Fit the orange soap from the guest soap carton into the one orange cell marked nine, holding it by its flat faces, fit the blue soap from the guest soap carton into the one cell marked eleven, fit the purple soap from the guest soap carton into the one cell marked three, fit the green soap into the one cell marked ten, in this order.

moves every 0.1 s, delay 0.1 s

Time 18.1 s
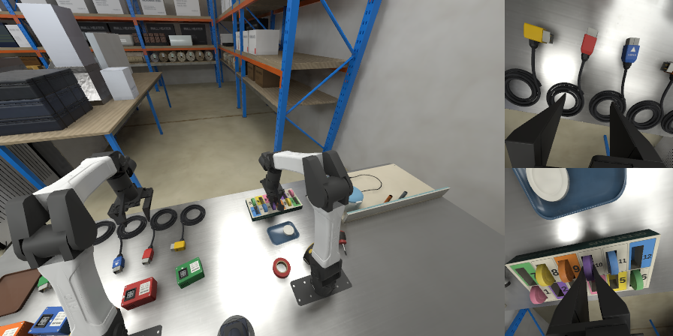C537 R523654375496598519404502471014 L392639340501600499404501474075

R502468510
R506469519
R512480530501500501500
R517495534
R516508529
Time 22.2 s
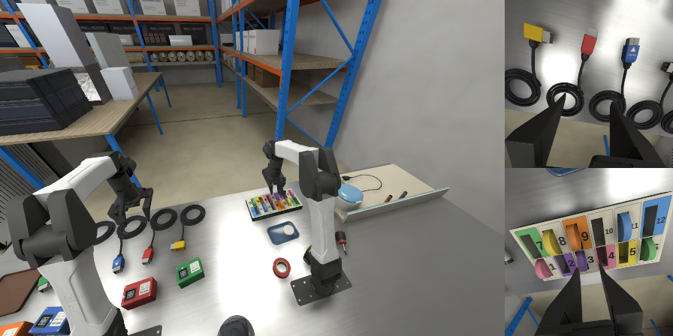C537 R525649388496598518404501471033 L392639340501600499404501474075

R450499486500499500500
R458503489
R469504491
R481505494
R489504496500500500500
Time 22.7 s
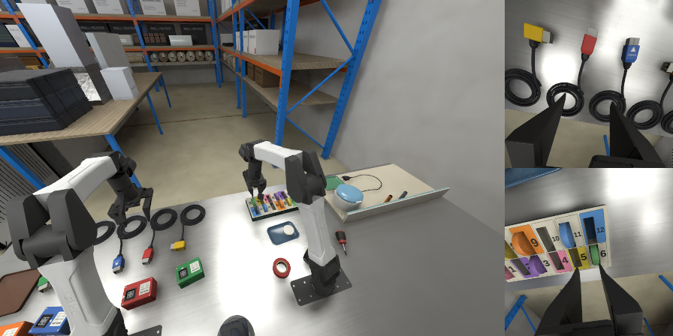C537 R502648382494598519405500470033 L392639340501600499404501474075

R495504499
hold
R500505500
hold
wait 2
R504511500499501499500
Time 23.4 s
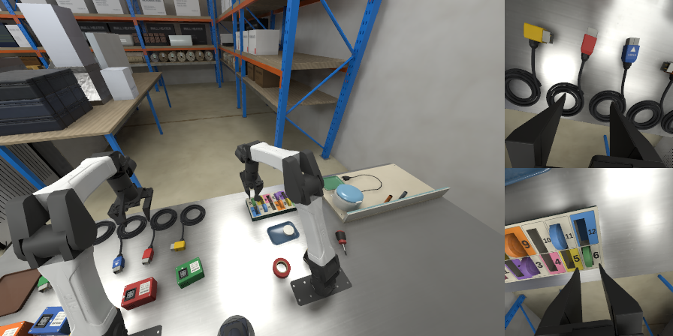C537 R500648381494598519405500469033 L392639340501600499404501474075

R506517501499502499500
R506522499
R505521500
R504518500
R503511500
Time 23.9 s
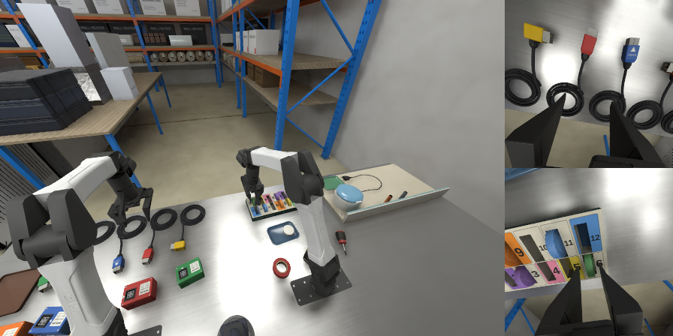C537 R501655381494598519405500470033 L392639340501600499404501474075

hold
hold
hold
R503506500499501499477
hold
hold
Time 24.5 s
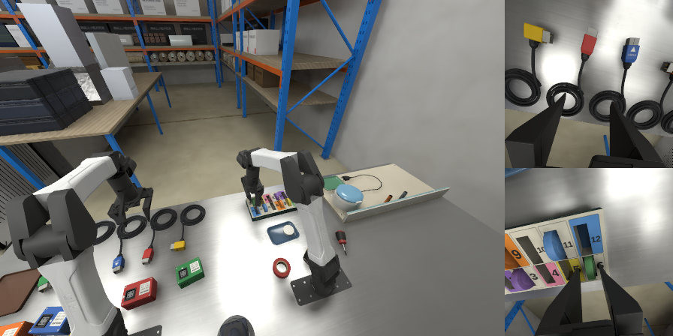C537 R501656381494598519405500470031 L392639340501600499404501474075

R503505499
hold
R503505499499501499495
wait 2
R503500500
R502492501
R502481502
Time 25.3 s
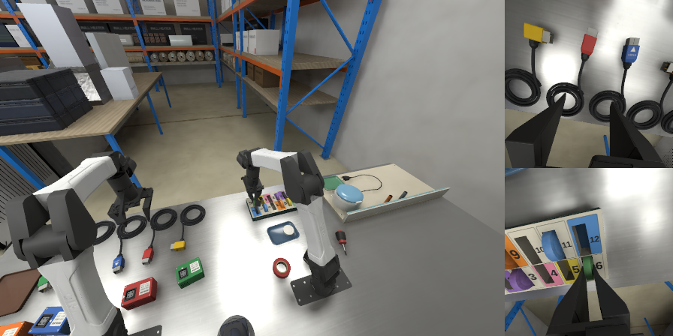C537 R501655381494598519404500470014 L392639340501600499404501474075

R502472503
R509471500
R519472497
R532477494500500500500
R540484491
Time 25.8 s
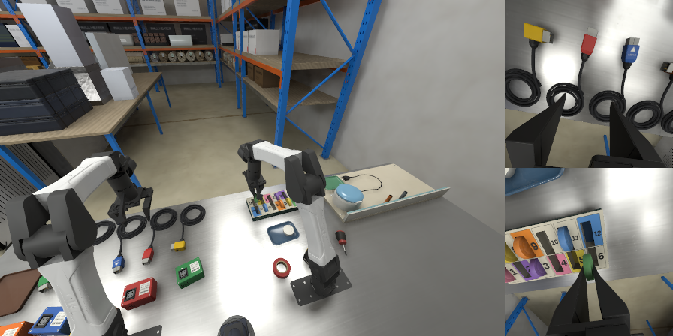C537 R504646380495598517404500471014 L392639340501600499404501474075

R542494488
R538502489
R527507492
R518509494500500501500
R510508496
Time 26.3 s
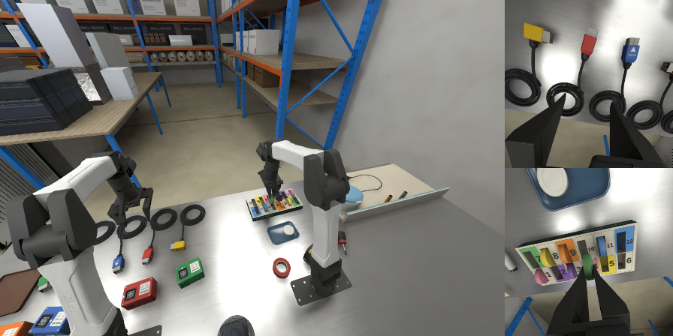C537 R522644376496598517404501471014 L392639340501600499404501474075

R504505498
R501502500
R500500500
hold
hold
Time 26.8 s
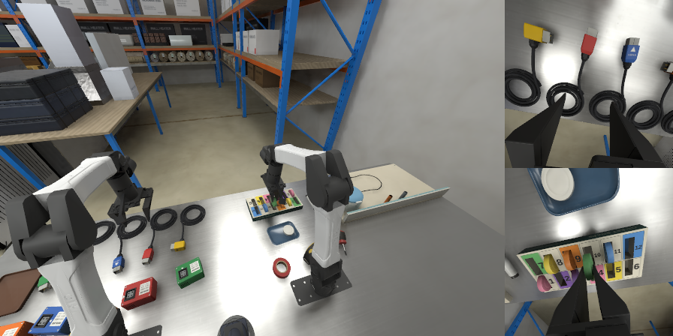C537 R524648375496598517404501471014 L392639340501600499404501474075

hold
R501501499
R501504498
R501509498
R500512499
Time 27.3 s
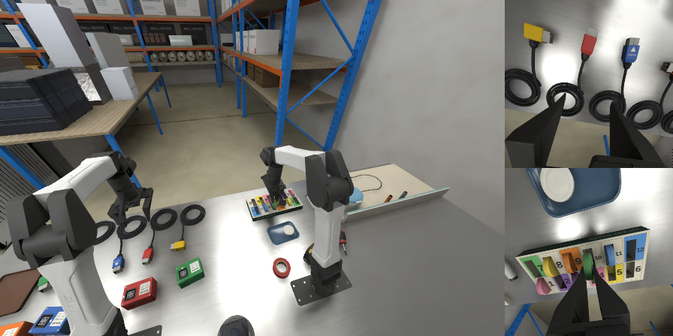C537 R525649375496599516404501471014 L392639340501600499404501474075

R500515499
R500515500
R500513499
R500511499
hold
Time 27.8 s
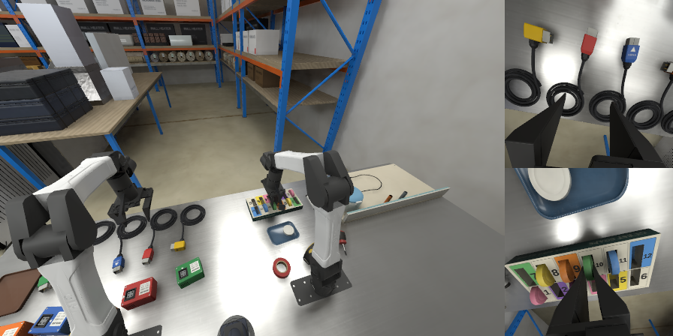C537 R525655375495598518404500471014 L392639340501600499404501474075

hold
hold
R501504498499500500520
R501503498
hold
hold
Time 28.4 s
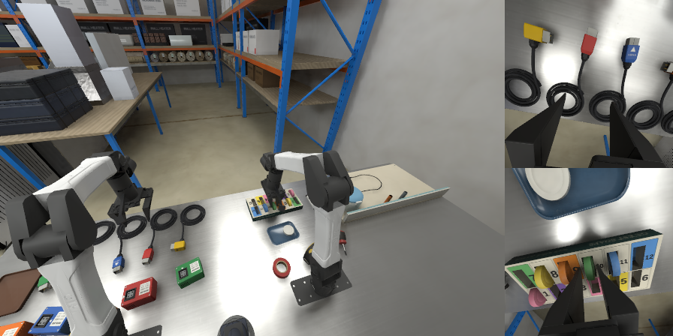C537 R525656375495598519404500471034 L392639340501600499404501474075

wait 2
R501498499
R501492499
R501482500
R500473502
R499465500
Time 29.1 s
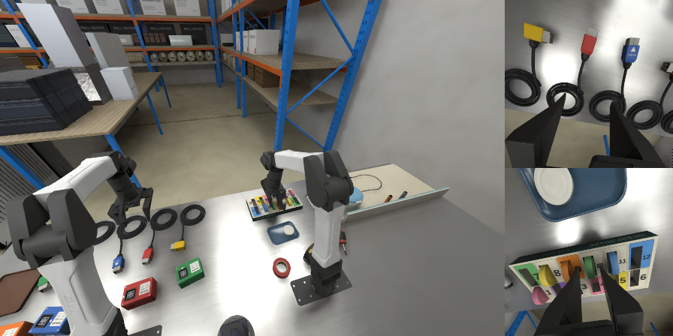C537 R525653374496599516404501471034 L392639340501600499404501474075

R500461495501499501520
R502461488
R504465484502499501534
R503473484
R502480487
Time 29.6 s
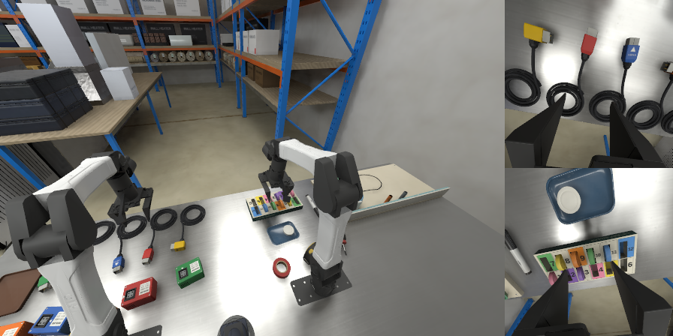C537 R527637369495599517404501471075 L392639340501600499404501474075

R500489492
hold
R499496499
hold
hold
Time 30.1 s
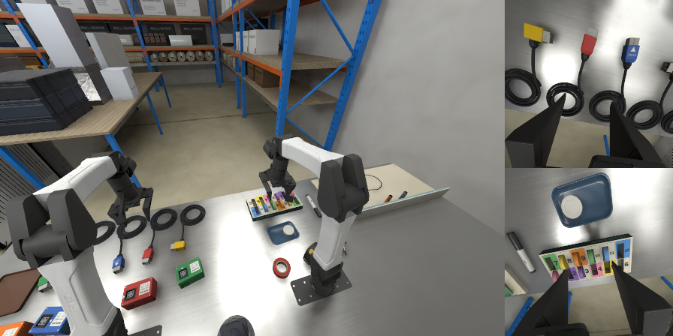C537 R527634367495598517405500470075 L392639340501600499404501474075

hold
hold
hold
hold
hold
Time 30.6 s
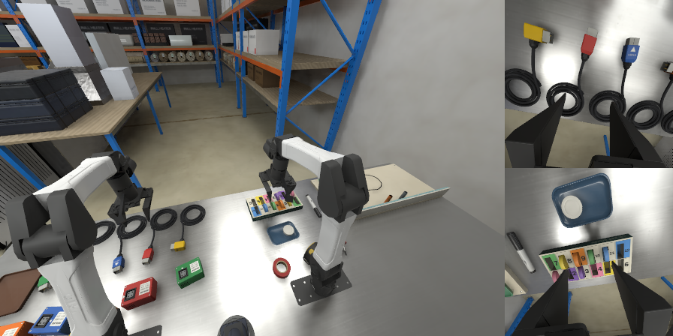C537 R527634367495598517405500470075 L392639340501600499404501474075

done
